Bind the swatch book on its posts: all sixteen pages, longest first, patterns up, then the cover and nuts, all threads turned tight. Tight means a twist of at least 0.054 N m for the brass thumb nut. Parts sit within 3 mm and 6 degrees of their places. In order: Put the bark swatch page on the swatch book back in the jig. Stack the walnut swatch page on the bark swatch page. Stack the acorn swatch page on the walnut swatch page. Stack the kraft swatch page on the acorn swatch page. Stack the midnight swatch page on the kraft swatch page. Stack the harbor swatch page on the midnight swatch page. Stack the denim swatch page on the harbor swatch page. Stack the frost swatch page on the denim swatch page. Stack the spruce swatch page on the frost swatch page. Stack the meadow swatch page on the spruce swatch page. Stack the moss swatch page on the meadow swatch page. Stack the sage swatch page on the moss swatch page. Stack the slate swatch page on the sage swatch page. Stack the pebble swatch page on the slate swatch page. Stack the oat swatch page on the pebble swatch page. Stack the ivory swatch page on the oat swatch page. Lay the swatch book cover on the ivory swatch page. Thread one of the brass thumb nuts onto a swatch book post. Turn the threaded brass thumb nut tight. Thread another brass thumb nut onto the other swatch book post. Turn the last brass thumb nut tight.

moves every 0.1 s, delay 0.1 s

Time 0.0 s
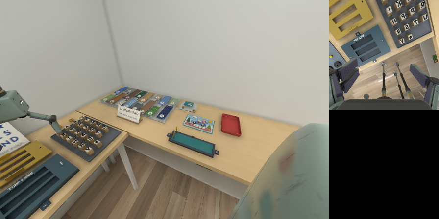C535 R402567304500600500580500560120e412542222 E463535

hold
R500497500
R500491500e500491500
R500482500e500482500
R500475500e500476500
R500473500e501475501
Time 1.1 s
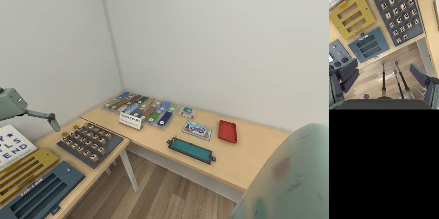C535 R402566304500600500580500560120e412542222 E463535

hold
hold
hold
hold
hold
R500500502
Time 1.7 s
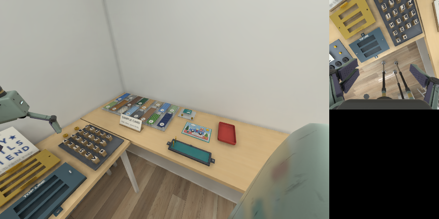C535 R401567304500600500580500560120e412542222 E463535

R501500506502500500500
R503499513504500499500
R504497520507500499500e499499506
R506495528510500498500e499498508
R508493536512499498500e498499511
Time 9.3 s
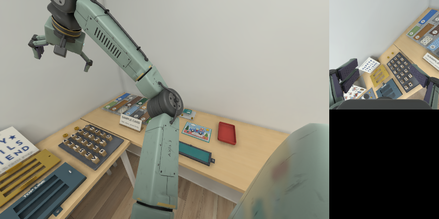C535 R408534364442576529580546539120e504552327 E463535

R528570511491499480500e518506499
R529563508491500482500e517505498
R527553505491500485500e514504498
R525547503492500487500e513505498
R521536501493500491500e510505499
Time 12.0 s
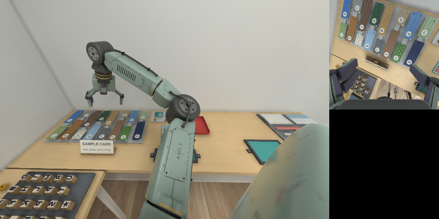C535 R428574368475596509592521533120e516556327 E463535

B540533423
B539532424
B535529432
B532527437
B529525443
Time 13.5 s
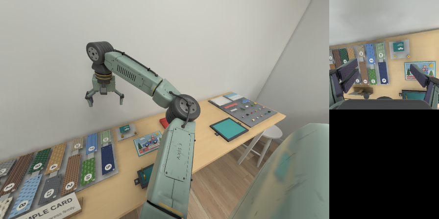C535 R428574368475596509592521533120e515556326 E463535

hold
E504502
E524509
E555521
E587533
E605540
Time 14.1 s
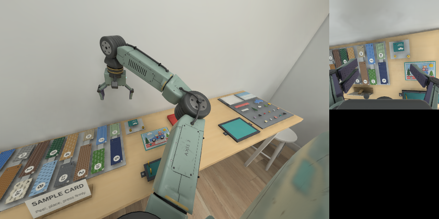C540 R461573382478596515597521512120e537554321 E477540

E604539
E581530
hold
hold
hold
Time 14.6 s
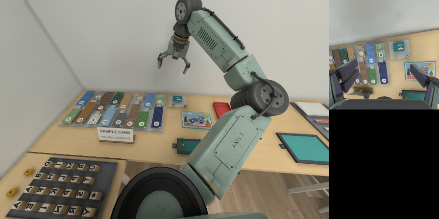C547 R513570388484596521596521479120e565552305 E496548

hold
hold
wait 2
R495501499500500500460
R487503498500499500460
R475506497500499500460
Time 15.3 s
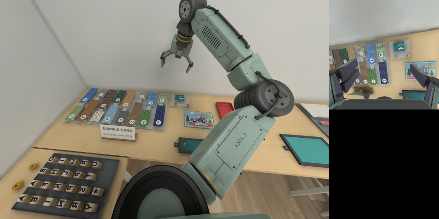C547 R512571387484596521596521479116e565552306 E496548

R464509495500499500460
R451513493498498499460e485498515
R442515491497498498460e477495521
R437516490496498497468e470494525
R436516490496498497500e466495526
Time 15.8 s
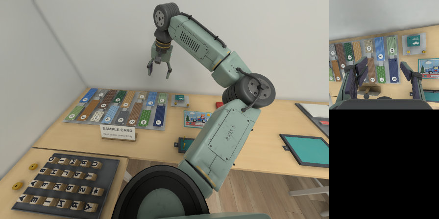C547 R483578383487598516597516481069e556551315 E496548

R437516490496497497500e462495527
R436516490496497497500e459497526
R436516490496498497500e455498525
R435516490496498497500e450500524
R436516491496498497500e447501522
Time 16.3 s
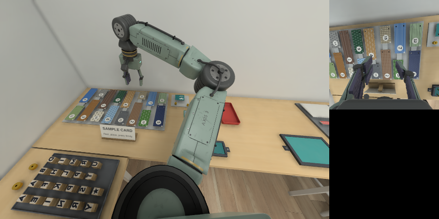C547 R453586378492599509598509484060e533549328 E496548

R436516491496497497500e444502519
R436516490496497497500e442503515
R436517490497498497500e439505512
R436516490497498497500e437507508
R439516491497498497500e437508503
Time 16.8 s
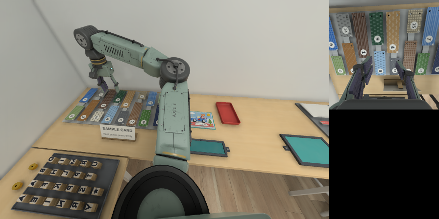C547 R420594373499600501599502488060e501551335 E496548

R448514492498498498500e446508499
R458511494500498500500e460506497
R472507497
R483504498
R492502499
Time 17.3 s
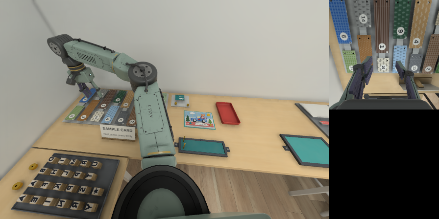C547 R400600370500600500599500490060e481554334 E496548

hold
R500500501
hold
R500501501
R501504503
R501508507
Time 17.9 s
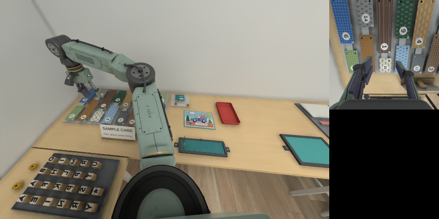C547 R399600371500600500599500490060e481555334 E496548

R502515513
R502522519
R503530526
R502535529500499500500
R502534528
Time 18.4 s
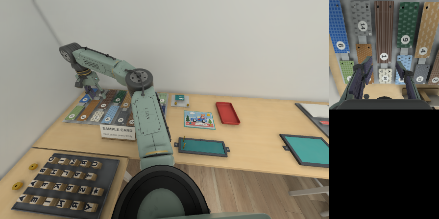C547 R400613381500600499600500490060e477562335 E496548

R503528524e489512499
R502519517
R501511510
R500505504
R500502502
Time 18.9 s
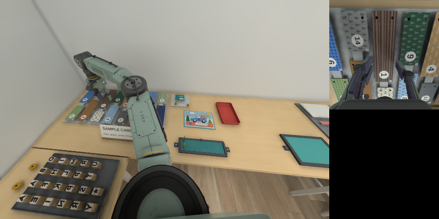C547 R401622389500600500600500491060e473567335 E496548

hold
hold
R500503500
R501506499
R501508499
R501508500
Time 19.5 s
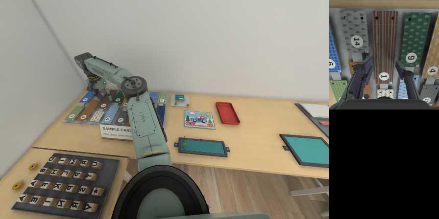C547 R401624389500600500600500491060e474568335 E496548

R500507500
R500505500
R499503500
hold
hold
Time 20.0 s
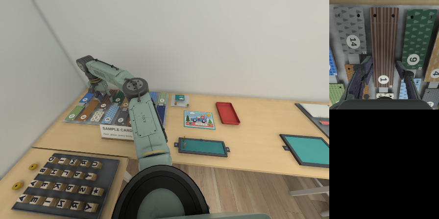C547 R401626389500600500600500491060e474569335 E496548

R500500500500500500488
hold
hold
hold
hold
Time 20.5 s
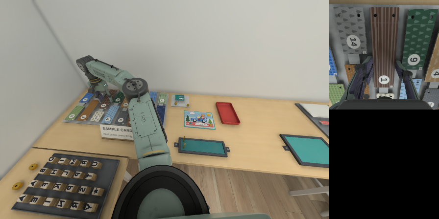C547 R401626389500600500600500491055e474569335 E496548

R500500500500500500492
hold
hold
R500494500
R500486500
R501473499
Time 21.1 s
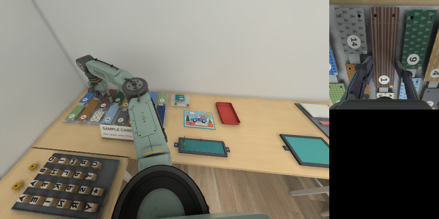C547 R401623389500600500600500491055e474568335 E496548

R503462498
R510455495500497500500e510476499
R520458490500494500500e525475502
R534468483500491500500e546479506
R545479477499488500500e562486506
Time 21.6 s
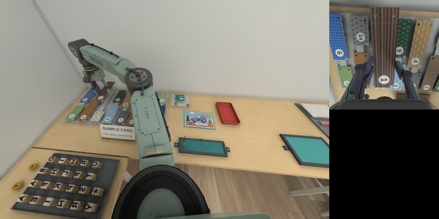C547 R409604385500600501600500498055e484557336 E496548

R554491473499485500500e569493504
R559497470499484499500e572497498
R562500468499483499500e571500493
R562500468498483499500e568502488
R563501467498482500500e567504483
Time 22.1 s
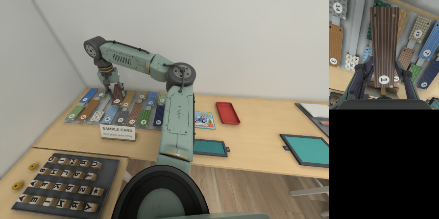C547 R439602369500600501596500527055e521555334 E496548

R562501468498482500500e564505478
R563501467499482499500e563507473
R562500468499483499500e559505468
R562500468499483499500e558495459
R563500468499482500500e556497454
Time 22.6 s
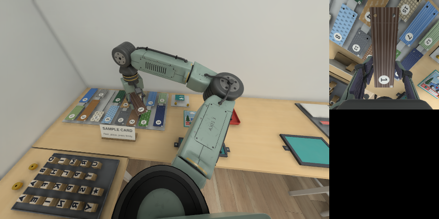C547 R471602353500600501584500555055e554556318 E496548

R563500467499482500500e553505451
R562501468499483500500e548500444
R562501468499483499500e545499438
R563500468499482499500e539495431
R563500468499482499500e534502429
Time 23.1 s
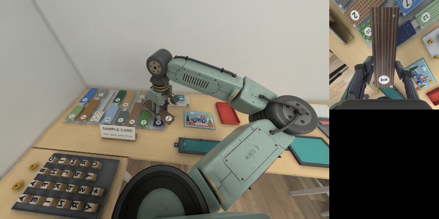C547 R506602335500600501560499580055e578556288 E496548

R563500468499482500500e527498423
R562500468499483500500e521500421
R562500468499483499500e513500422
R562500468500482499500e504499422
R562500469500483500500e498501425
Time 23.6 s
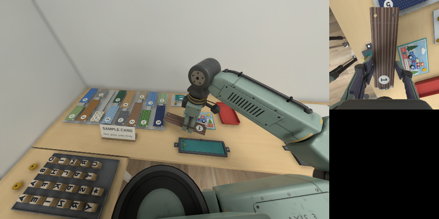C547 R535602320500600500535500594055e588557248 E496548

R561503469500483500500e492501430
R557508471499484500500e491508443
R545516477499487499500
R532523484500491499500
R516522492
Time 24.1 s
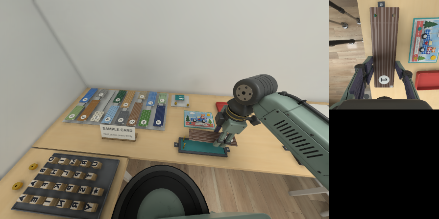C547 R560608307500600500511500599055e585564221 E496548

R506517497
R502509500
R501503500500500500500
hold
hold
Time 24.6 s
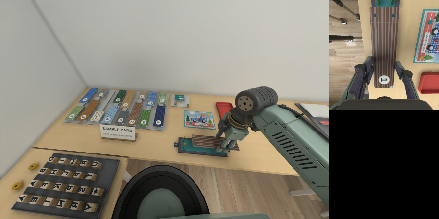C547 R562612306500600500510500599055e585567220 E496548

R493500502
R486500503500499500500e502496506
R480500504e502492510
R479501504
R482501504
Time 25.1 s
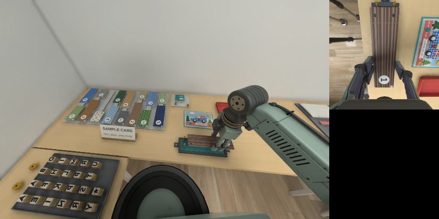C547 R555613307501600500509500600055e585565223 E496548

R487501502
R492501501
R496502501
R498503501
R500503500
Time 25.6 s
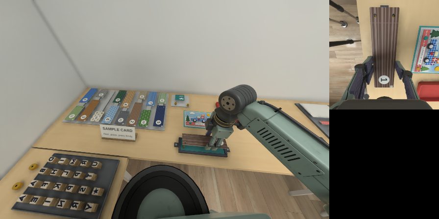C547 R551614308500600500509500600055e586565226 E496548

R500505500
R500507500
R500511500
R500514500
R500516500
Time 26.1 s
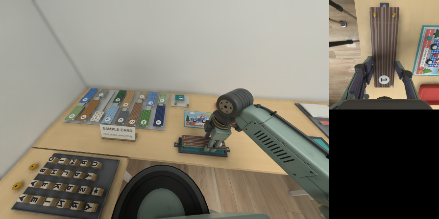C547 R551618308500600500509500600055e586568226 E496548

R500517500e500505499
R500515500
R500510500
R500506500
R500504500500500500510
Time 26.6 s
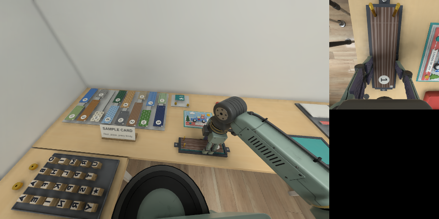C547 R551625308500600500509500600055e587570225 E496548

R500502500500500500505
R500500500
hold
hold
hold
R500495500
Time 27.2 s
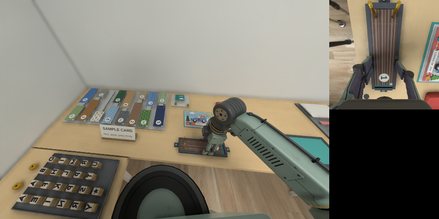C547 R551625308500600500509500600060e587571225 E496548

R499488500
R497476502500502500500
R493467504500504500500
R484461509500507500500e500471517
R474459515500512500500e499464529
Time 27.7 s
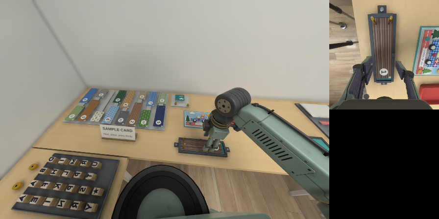C547 R548612310500600500515500599060e587563229 E496548

R462466523500518500500e498460542
R453476528500522501500e494459551
R446487532500525501500e492466561
R443496533500527501500e491480569
R443503533500527501500e490496574
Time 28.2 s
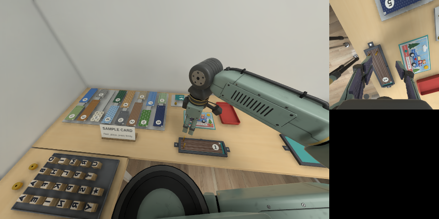C547 R524601324500600500551500586060e584545257 E496548

R443507533500527501500e486507577
R442511534501527501500e479508575
R444513533501527500500e474508570
R444515532501527500500e468507566
R444517532500527501500
